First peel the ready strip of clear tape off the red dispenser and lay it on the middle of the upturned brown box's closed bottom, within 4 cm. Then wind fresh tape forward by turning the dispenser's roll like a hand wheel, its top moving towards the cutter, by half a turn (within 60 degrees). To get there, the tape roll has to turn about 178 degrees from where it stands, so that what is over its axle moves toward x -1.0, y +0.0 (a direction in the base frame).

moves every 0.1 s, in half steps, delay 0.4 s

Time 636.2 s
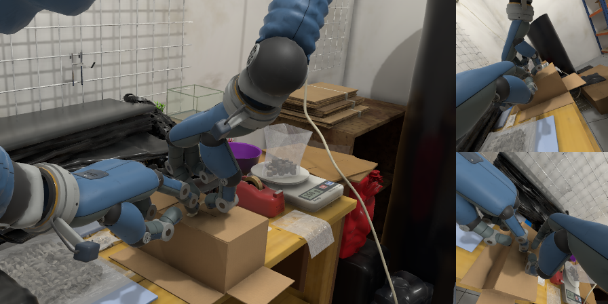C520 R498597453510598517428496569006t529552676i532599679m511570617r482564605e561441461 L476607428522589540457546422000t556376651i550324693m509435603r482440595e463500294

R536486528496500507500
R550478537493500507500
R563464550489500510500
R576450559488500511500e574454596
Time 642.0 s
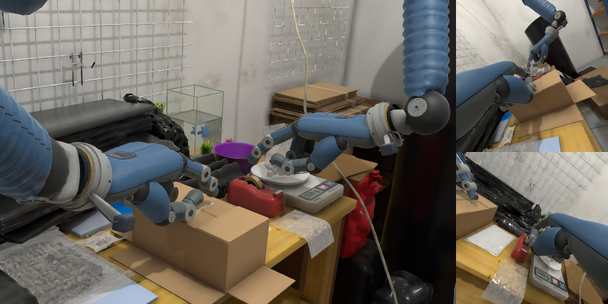C520 R545605499469593522426462555000t556624652i550676693m509564603r482560595e605459512 L484601437522589540457546422000t556376651i550324693m509435603r482440595e462498299

L424420422
L431434429
L452454452
hold
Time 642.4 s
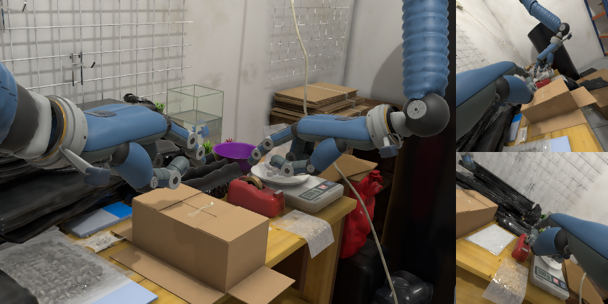C520 R545605499470593523426462556000t556624652i550676693m509564603r482560595e604460512 L476584429521589541457546422000t556376651i550324693m509435603r482440595e460486290

hold
hold
L503498499
Re502502501
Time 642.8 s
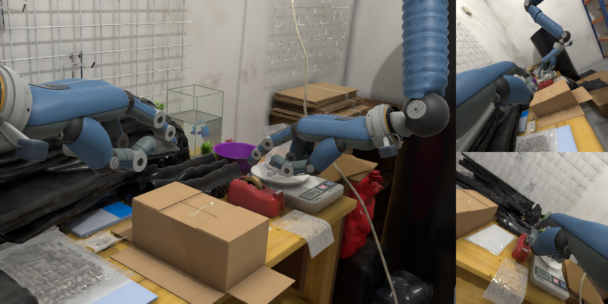C520 R545605499470593523426462556000t556624652i550676693m509564603r482560595e604460512 L466574418522589541457546422000t556376651i550324693m509435603r482440595e461478279

hold
hold
hold
R503512502
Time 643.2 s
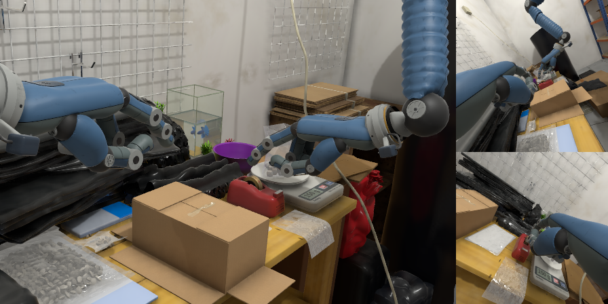C520 R545605499470593523426462556000t556624652i550676693m509564603r482560595e604460512 L465574418522589540457546422000t556376651i550324693m509435603r482440595e460477279

R503526502 L503496499
R503538502
R504536498
R508524495500500500500
R514512490
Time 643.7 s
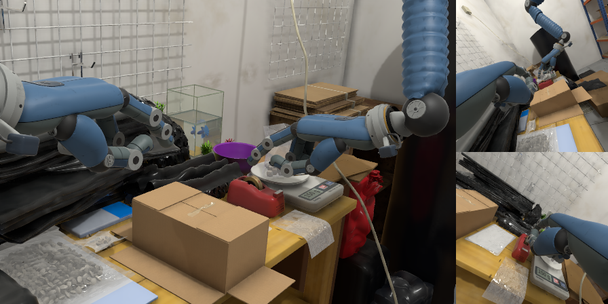C520 R545605499470593523426462556000t556624652i550676693m509564603r482560595e605461512 L465574418522589540457546422000t556376651i550324693m509435603r482440595e461477279

R518502488
R520500487
R520502487
R520504487
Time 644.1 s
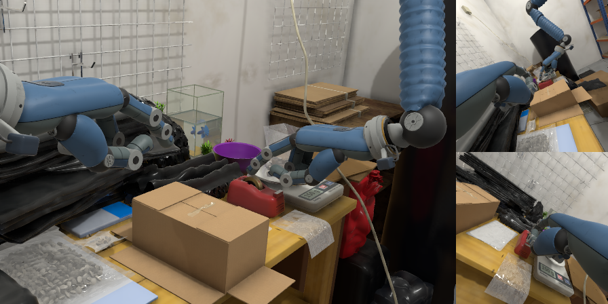C520 R545612499470593523426462556000t556624652i550676693m509564603r482560595e603466511 L465574418522589540457546422000t556376651i550324693m509435603r482440595e460477279

R519508489
R519508489
R517510489
R515508488
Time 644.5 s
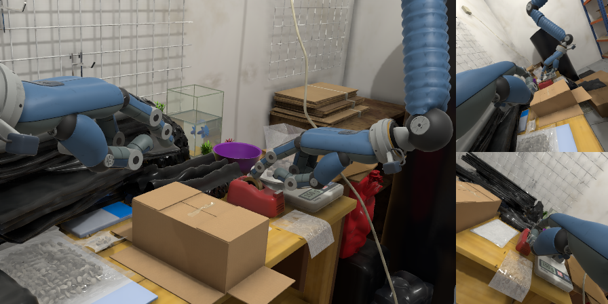C520 R548612497470593523426462556000t556624652i550676693m509564603r482560595e604468511 L465574417522589540457546422000t556376651i550324693m509435603r482440595e460477279

R513494492
R509476494e508484505
R498460503
R485454512
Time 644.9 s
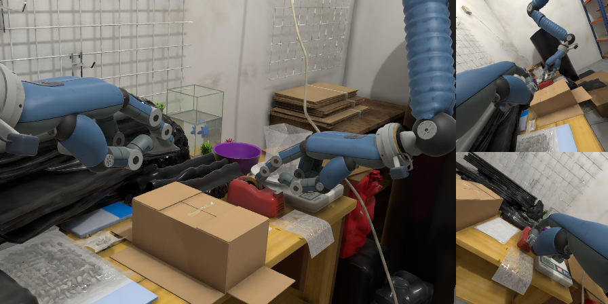C520 R550614495470593523426462556000t556624652i550676693m509564603r482560595e604470511 L465574417522589540457546422000t556376651i550324693m509435603r482440595e460477279

R470460524
R460468532
R469480525
hold
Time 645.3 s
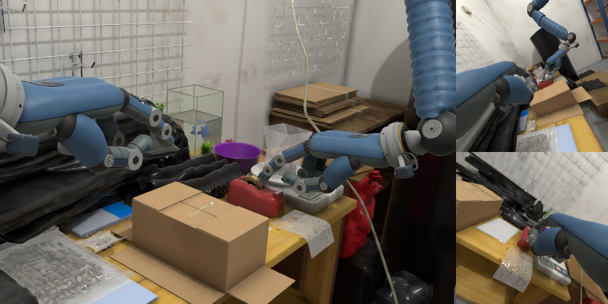C520 R552612494470593523426462556000t556624652i550676693m509564603r482560595e605469512 L465574418522589540457546422000t556376651i550324693m509435603r482440595e460477279

hold
R502496501
hold
hold
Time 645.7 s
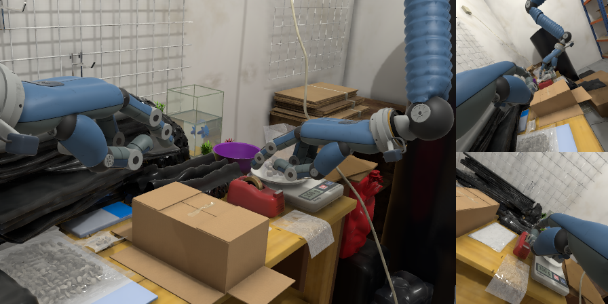C520 R546607498470593522426463556000t556624652i550676693m509564603r482560595e605462512 L465574418522589540457546422000t556376651i550324693m509435603r482440595e460477279

hold
hold
R501498498
hold
hold
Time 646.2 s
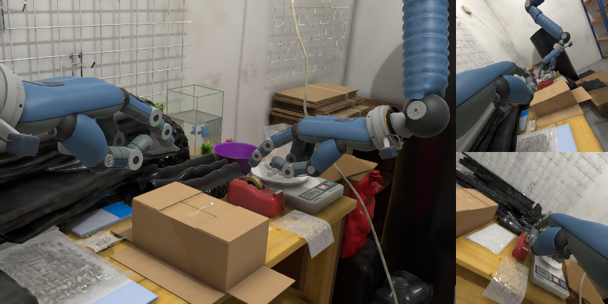C520 R545606499470593523426463556000t556624652i550676693m509564603r482560595e605461512 L465574417522589540457546422000t556376651i550324693m509435603r482440595e460477279

R500514500
R497528501
R497538501
R497536501
R506524494
R513510492
